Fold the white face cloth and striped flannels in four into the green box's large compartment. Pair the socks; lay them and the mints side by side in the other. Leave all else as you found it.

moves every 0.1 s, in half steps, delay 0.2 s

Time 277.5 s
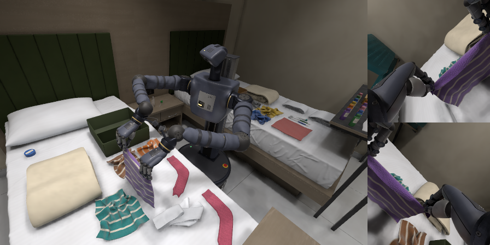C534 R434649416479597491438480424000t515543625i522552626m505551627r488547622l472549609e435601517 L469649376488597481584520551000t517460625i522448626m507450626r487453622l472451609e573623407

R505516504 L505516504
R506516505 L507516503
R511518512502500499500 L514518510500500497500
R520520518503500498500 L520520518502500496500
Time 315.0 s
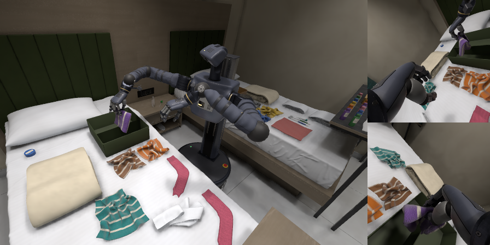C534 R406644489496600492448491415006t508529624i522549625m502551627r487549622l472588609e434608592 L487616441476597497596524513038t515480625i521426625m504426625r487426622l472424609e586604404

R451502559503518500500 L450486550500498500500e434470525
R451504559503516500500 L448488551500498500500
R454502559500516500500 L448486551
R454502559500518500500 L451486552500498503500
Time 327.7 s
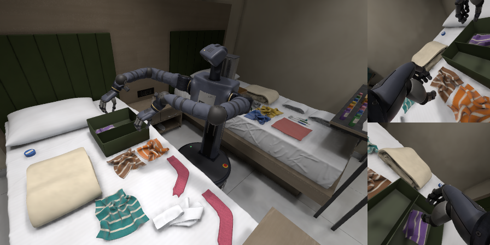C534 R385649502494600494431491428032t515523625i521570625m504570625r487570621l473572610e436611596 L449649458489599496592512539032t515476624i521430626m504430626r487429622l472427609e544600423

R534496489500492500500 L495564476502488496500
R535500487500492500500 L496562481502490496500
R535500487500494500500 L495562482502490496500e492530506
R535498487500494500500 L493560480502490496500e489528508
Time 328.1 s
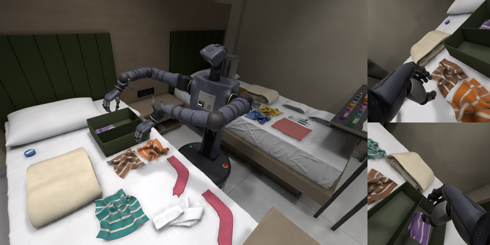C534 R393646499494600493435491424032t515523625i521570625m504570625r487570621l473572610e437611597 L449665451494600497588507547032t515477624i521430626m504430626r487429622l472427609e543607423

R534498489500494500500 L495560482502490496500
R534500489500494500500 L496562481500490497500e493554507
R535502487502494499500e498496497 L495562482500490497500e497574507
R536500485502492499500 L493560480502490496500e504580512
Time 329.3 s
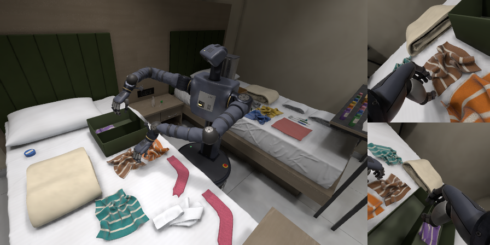C534 R409646494496600493443491418032t515523625i521570625m504570625r487570621l473572610e437611596 L446693442500600500580500560032t515477624i521430626m504430626r487429622l472427609e541632428

L498528497500494500500e500540514
L497534500500492500500
L496532498500492500500
L497532500500492500500
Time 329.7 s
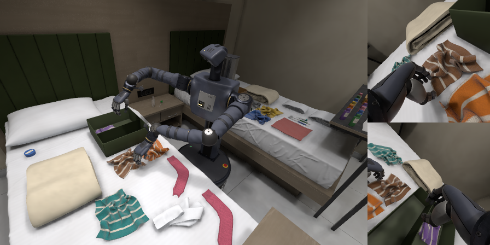C534 R409646494496600493443491418032t515523625i521570625m504570625r487570621l473572610e437611596 L446697442500600500578500563032t515477624i521430626m504430626r487429622l472427609e541636429

L499532498500492500500
L499522498
L500512500
L500508500
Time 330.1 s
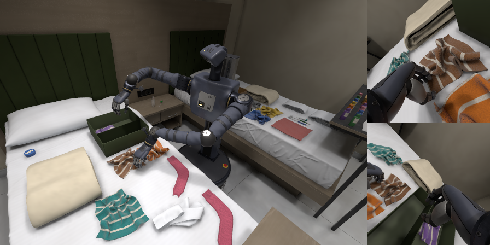C534 R409646494496600493443491418032t515523625i521570625m504570625r487570621l473572610e437611596 L445703441501600500574499567032t515477624i521430626m504430626r487429622l472427609e540641432

L500508500
L500510500
L500508500
L502506499
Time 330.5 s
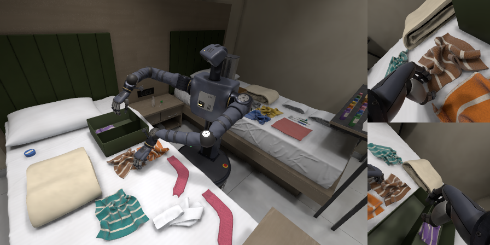C534 R409646494496600493443491418032t515523625i521570625m504570625r487570621l473572610e437611596 L445705441500600500574500567032t515477624i521430626m504430626r487429622l472427609e540642433

hold
Lm500500499
hold
Lt500496500i500505500m500504500r500505500l500504500
Li500506500r500506500l500505500
Lt500496500r500506500l500505500
L501504502t500496500i500507499m500505500r500506500l500505500
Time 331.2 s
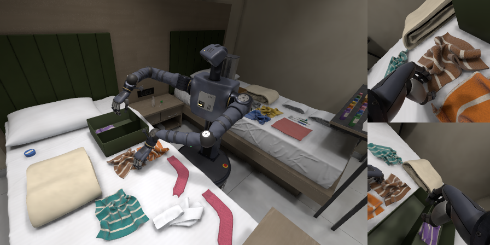C534 R409646494496600493443491418032t515523625i521570625m504570625r487570621l473572610e437611596 L445706441500600500574500567030t515476624i521431626m504431625r487430622l472428609e540642433

Lt500496500i500507499m500505500r500506500l500506500
Lt500496500i500507500m500505500r500506499l500506500
L503504500t500496500i500505500m500505500r500506499l501506500
Lt500496500i500506500m500505500r500506500l501506500
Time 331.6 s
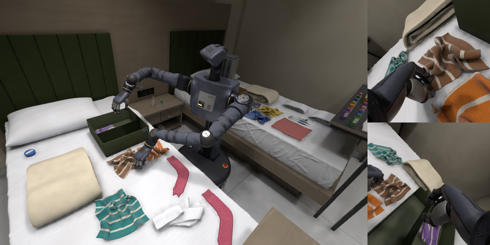C534 R409646494496600493443491418032t515523625i521570625m504570625r487570621l473572610e437611596 L445706441500600500574500567020t515471624i521437626m504436625r487438622l472435609e540642433

Lt500496500i500508499m500506500l500506500
Lt500495500i500507499m500506500r500505500l500506500
Lt500495500i500508499m500506500r500506500l500506500
Lt500495500m500506500r500506500l500506500
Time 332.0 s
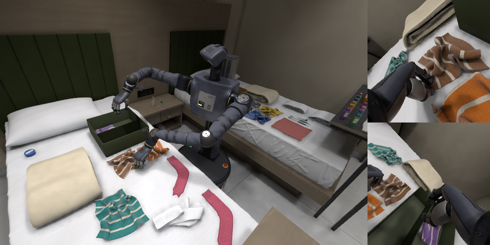C534 R409646494496600493443491418032t515523625i521570625m504570625r487570621l473572610e437611596 L445706441500600500574500567010t515467624i521442626m504442626r487445622l473443609e540642433

Lt500494500i500507499m500507499
Lt500492499i500507498m500507499
Lt500494499i499504499m500503499
Lt501478492i498512495m501507496r500501500
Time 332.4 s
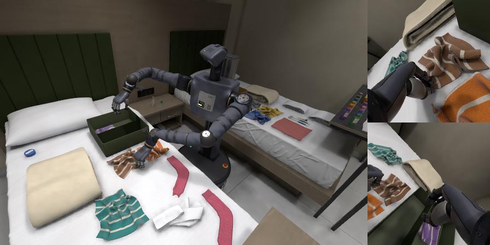C534 R409646494496600493443491418032t515523625i521570625m504570625r487570621l473572610e437611596 L445706441500600500574500567003t515465626i522447626m504447627r487452622l472450610e540642433

Lt504464483i497521491m502512494l500501500
Lt506455474i497527487m502515492
hold
hold
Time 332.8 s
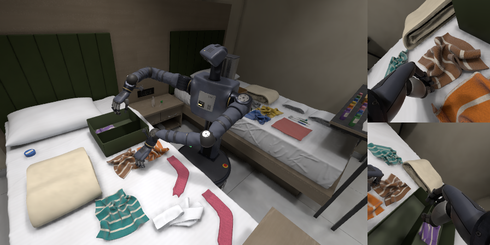C534 R409646494496600493443491418032t515523625i521570625m504570625r487570621l473572610e437611596 L445706441500600500574500567000t516463625i521448626m505448626r487453622l472451610e540642433

Lt506455475i497526487
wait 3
Lm503512493
hold
hold
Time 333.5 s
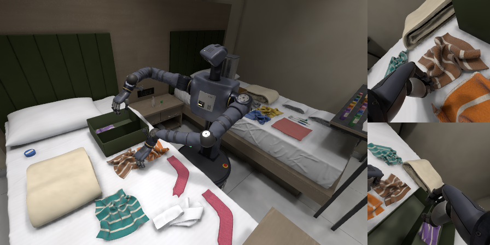C534 R409646494495600493443491418032t515523625i521570625m504570625r487570621l473572610e437611596 L445706441500600500574500567000t516462625i521448626m502452625r487453622l472451610e540642433

Li496527486
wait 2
L502498499
L500492497500502500500
L499486496500504500500
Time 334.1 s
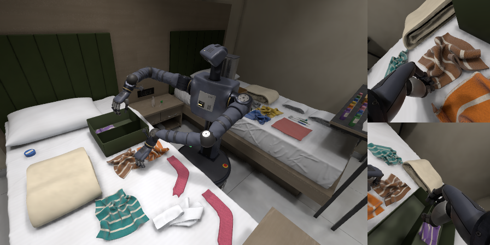C534 R409646494495600493443491418032t515523625i521570625m504570625r487570621l473572610e437611596 L445706441500600500574500567000t517462625i522448626m505451626r487453622l472451610e540642433

L499482496500504500500
L501482494
R500500497 L503482493500502500500
R505506489500502500500 L506484481499504498500
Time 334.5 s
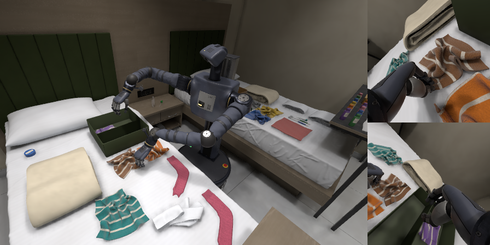C534 R409646494496600493443491418032t515523625i521570625m504570625r487570621l473572610e437611596 L445703440500600500576500565000t517462625i522448626m505451626r487453622l472451610e541641432

R512512479502502499500 L511488470499506498500
R517514476502502499500 L513490464499506498500e518486477
R515512477503504500500 L514490461497506500500e520484476
R515512477 L513488464497506500500
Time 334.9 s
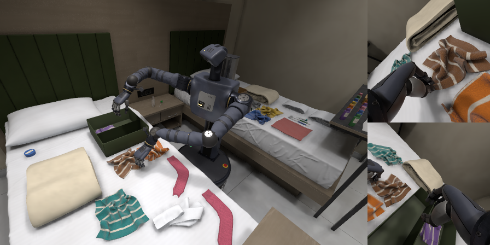C534 R409647492496600493442492419032t515523625i521570625m504570625r487570621l473572610e435610594 L446700438501600499577500564000t517462625i522448626m505451626r487453622l472451610e543639429

R514514475502502499500 L513490464498506497500
R514514475502502499500 L512490462498506497500
R513514476502504499500 L514490461499504498500
R514512475 L515488462497504500500
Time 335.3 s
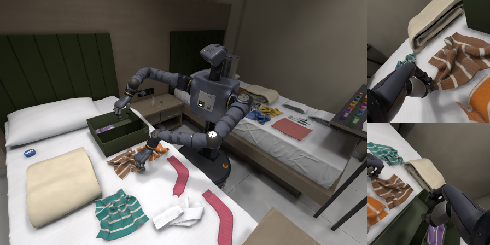C534 R413650486496600495441493420032t515523625i521570625m504570625r487570621l473572610e433609589 L450698429502600497580500560000t517462625i522448626m505451626r487453622l472451610e546637425

R514514475502502499500 L516490464497506500500
R515518472 L516494467499506498500
R514524471502502499500 L517498468499504498500
R515526470 L520498469499504498500
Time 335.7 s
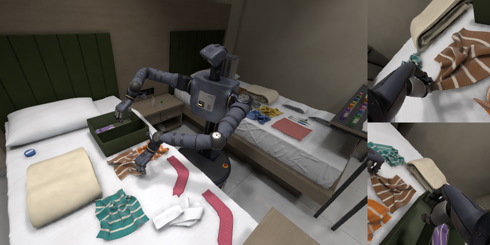C534 R416653482497600496439495421032t515523625i521570625m504570625r487570621l473572610e430608584 L452696421503600496582500557000t517461625i522448626m505451626r487453622l472451610e551635421

R515526470502502499500e490492468 L520500469499504498500
R515526470 L520500469497504500500
R515524470 L520500469e521490485
R516526471502502499500 L520500469499504498500
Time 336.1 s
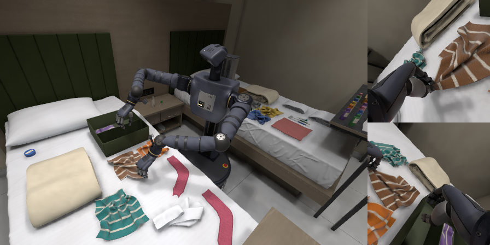C534 R419659475498600497438497422032t515523625i521570625m504570625r487570621l473572610e428607576 L457695413504600495584500554000t517461625i522448626m505451626r487453622l472451610e555634418

R515526470 L517498468499504498500
R515526470502502499500 L520500469499504498500
R515524470 L520500469
R515524470502500499500 L520500469497504500500
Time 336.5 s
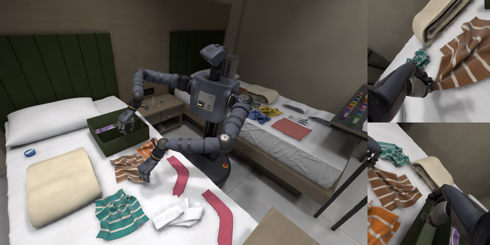C534 R423665468499600498437498422032t515523625i521570625m504570625r487570621l473572610e426607568 L461695406504600493586500551000t517461625i522448626m505451626r487453622l472451610e559633415

R515526470502500499500 L520500469497504500500
R515526470502502499500 L518500470499504498500
R515524472 L518500473499504498500
R508514484 L512500482
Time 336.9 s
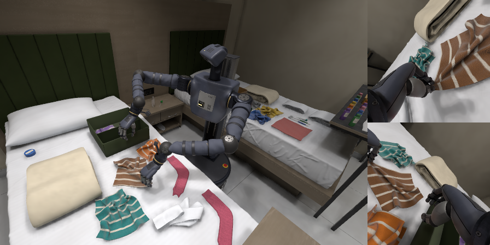C534 R426670461499600500437499423032t515523625i521570625m504570625r487570621l473572610e425608559 L465695400505600491587500549000t517461625i522448626m505451626r487453622l472451610e564633413

R501504494e500496493
R500500500e500492497
hold
hold
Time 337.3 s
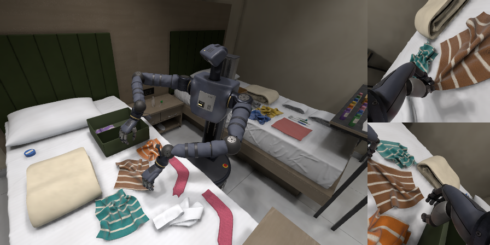C534 R428674457500600500436500423032t515523625i521570625m504570625r487570621l473572610e425609554 L467695395505599491588500547000t517461625i522448626m505451626r487453622l472451610e566632412

L500498500
hold
L501498502
R503498500
hold
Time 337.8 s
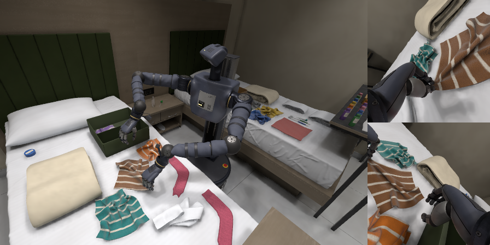C534 R428674457500600500436500423032t515523625i521570625m504570625r487570621l473572610e425608554 L467695396505599491588500547000t517461625i522448626m505451626r487453622l472451610e566632412

hold
hold
R517508486500506500500 L511500492500502500500
R535518473500510500500 L523500484500504500500
R543520467500510500500 L528500478500506500500
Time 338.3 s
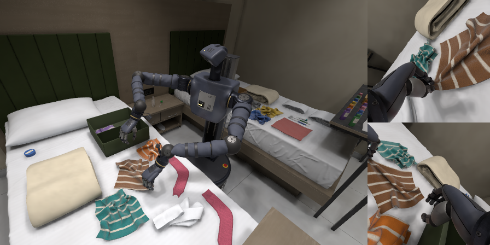C534 R428673457500600500436500423032t515523625i521570625m504570625r487570621l473572610e425608554 L467695396505599491588500547000t517461625i522448626m505451626r487453622l472451610e566632411

R541520468500510500500 L527500479500506500500
R541520471500512500500 L526498482500506500500e526492489
R542522470500512500500e511506443 L528500480500506500500e526490489
R541520468500510500500 L528500478500506500500
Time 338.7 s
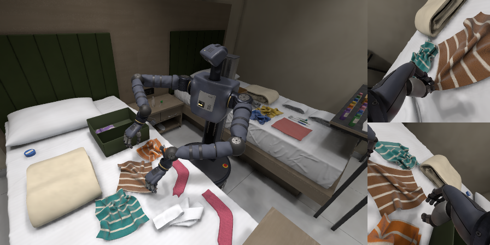C534 R436677451500600500431500428032t515523625i521570625m504570625r487570621l473572610e426610543 L473695392505599490590500544000t517461625i522448626m505451626r487453622l472451610e572632409

R541518468500510500500 L527498479500506500500
R542520470500512500500 L525498480500506500500
R539520472500510500500 L525500480500504500500
R523512481500506500500 L516500488
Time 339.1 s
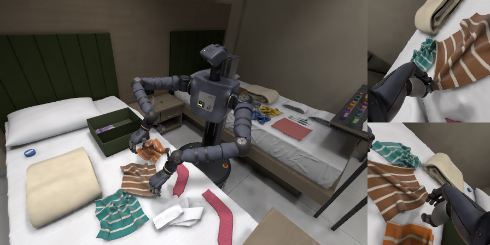C534 R444681445500600500425500434032t515523625i521570625m504570625r487570621l473572610e428612531 L478695388505599490591500540000t517461625i522447626m505451626r487453622l472451610e578631407

hold
hold
hold
hold
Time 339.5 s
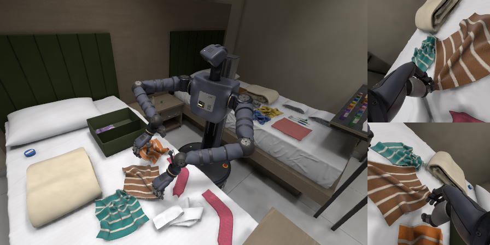C534 R451685440500600500421500438032t515523625i521570625m504570625r487570621l473572610e431615524 L482695384504599490592500538000t517461625i522447626m505451626r487453622l472451610e581631407

hold
R518510495500508500500 L500500500500506500500
R535520487500518500500e521510453 L500500500500512500500
R544526483500520500500 L502500499500514500500
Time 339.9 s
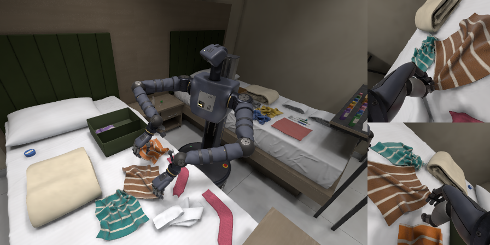C534 R450685440500600500421500438032t515523625i521570625m504570625r487570621l473572610e431615524 L482695385504599490592500538000t517461625i522447626m505451626r487453622l472451610e581631407

R543526484500520500500 L502500499500514500500
R541526486500522500500 L500500500500514500500
R541524486500522500500 L500500500500514500500
R543526484501520502500 L502500499500514500500
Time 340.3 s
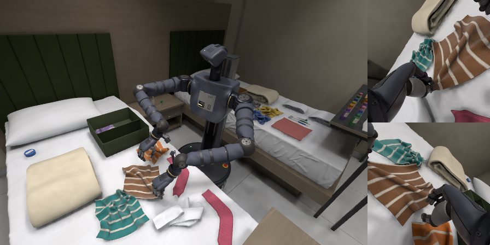C534 R458689438501600500415500448032t515523625i521570625m504570625r487570621l473572610e435619514 L482695384503599489595500530000t517461625i522447626m505451626r487453622l472451610e581630406

R540524484500518500500 L500498500501512502500
R525514490500512500500 L500498500501508502500
hold
hold
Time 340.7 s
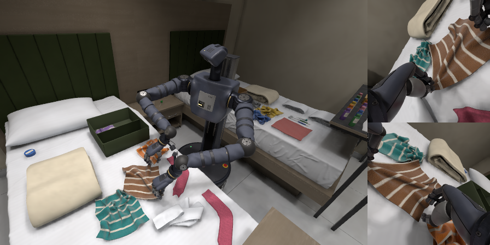C534 R468695434500600500407500464032t515523625i521570625m504570625r487570621l473572610e443624504 L482695384502599489598500519000t517461625i522447626m505451626r487453622l472451610e582631406

R498500501
hold
hold
L501502502
L501502502500500497500
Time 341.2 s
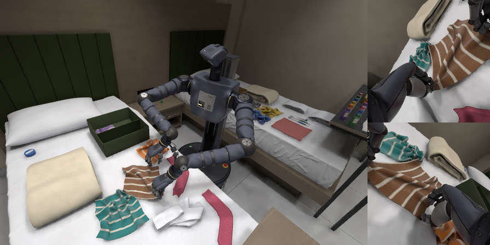C534 R469696434500600500406500466032t515523625i521570625m504570625r487570621l473572610e444625503 L482695384501599490598501518000t517461625i522447626m505451626r487453622l472451610e582631406

R500500500
hold
hold
R500516500e502504499
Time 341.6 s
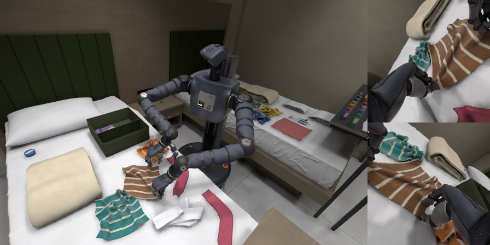C534 R469696434500600500406500466032t515523625i521570625m504570625r487570621l473572610e444625503 L482695385503599490598499518000t517461625i522447626m505451626r487453622l472451610e582631406

R500530500e505510497
R500536500e507514495
R500532500
R500524500
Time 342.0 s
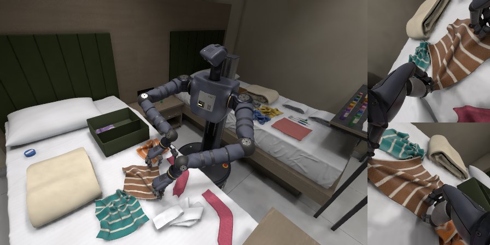C534 R469700433500600500406500466032t515523625i521570625m504570625r487570621l473572610e444626502 L482695385503599490598499518000t517461625i522447626m505451626r487453622l472451610e582631406

R500512500
R501510502
R501510502m499501500
R500510500m499502500
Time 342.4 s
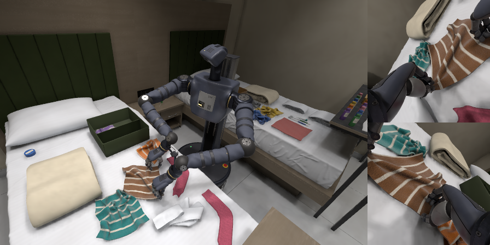C534 R469704433500600500406500465031t515523625i521570625m504569625r487570621l473572610e445629502 L482695385503599490598499518000t517461625i522447626m505451626r487453622l472451610e582631406

R500510500
Rm500502501
hold
Ri500500501
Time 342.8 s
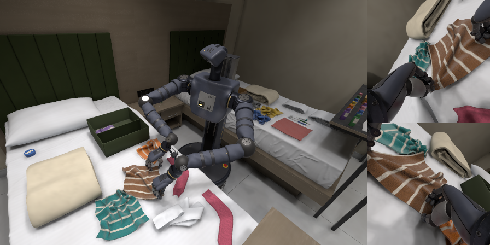C534 R469706433500600500406500466031t515523625i521570625m504569624r487570621l473572610e446630502 L482695385502599490598499518000t517461625i522447626m505451626r487453622l472451610e582631406

Rm500503502
Rt500505500i500497501m500499502r500496500l500497500
Rt500506500i500493500m500497501r500495500l500496500
Ri500492500m500496501r500495500l500495500
Rt500505500i500491499m500495500r500495500l500495500
R501506502t500505500i500492499m500495500r500495500l500494500
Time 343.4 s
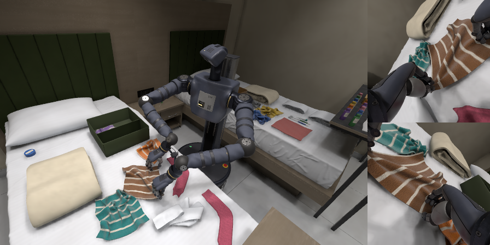C534 R469706433500600500406500466024t515528625i521566626m504568625r487566622l472569610e446630502 L482695385502599490598499518000t517461625i522447626m505451626r487453622l472451610e582631406

Ri500492499m500495500r500495500l500494500
Rt500505500i500494500m500495500r500495500l500494499
Rt500505500i500494500m500495500r500495500l500494499
Rt500506500i500494500m500495500r500495500l500494500
